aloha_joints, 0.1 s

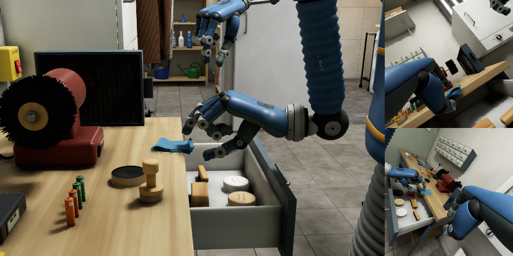R joints 153 45 6 122 -112 5 45, 627 -293 1057, 19 17 -97, 74 62 26, 18, tips 26 44 198, 28 106 200, 11 70 119, -19 65 106. L joints 107 -9 7 118 -1 99 -4, 697 102 902, 75 -16 -64, -63 13 -77, 33, tips 26 -34 198, 27 -116 200, 11 -70 120, -19 -64 107. Torso joints 293. Camera 771 1113 1241, -5 -96 -29, -100 5 0
[1.870, -0.163, 0.121, 2.066, -0.016, 1.727, -0.068, 0.22, 0.026, -0.034, 0.198, 0.027, -0.116, 0.200, 0.011, -0.070, 0.120, -0.019, -0.064, 0.107, 2.669, 0.784, 0.100, 2.121, -1.958, 0.092, 0.790, 0.12, 0.026, 0.044, 0.198, 0.028, 0.106, 0.200, 0.011, 0.070, 0.119, -0.019, 0.065, 0.106, 0.293]

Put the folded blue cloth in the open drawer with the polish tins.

[1.875, -0.164, 0.120, 2.067, -0.014, 1.717, -0.071, 0.22, 0.027, -0.034, 0.198, 0.027, -0.116, 0.199, 0.011, -0.070, 0.120, -0.019, -0.064, 0.107, 2.668, 0.783, 0.100, 2.120, -1.958, 0.093, 0.791, 0.12, 0.026, 0.044, 0.198, 0.028, 0.106, 0.200, 0.011, 0.070, 0.119, -0.019, 0.065, 0.106, 0.293]
